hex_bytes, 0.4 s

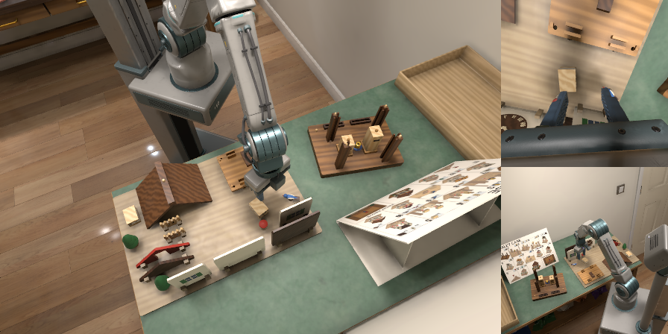R 3 738 348, 1 100 0, 73 -1 68, 50. Base. Camera 841, -5 87 49, 100 6 0

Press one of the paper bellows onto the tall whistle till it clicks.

82F6B89D17F88018DA8BD800800800
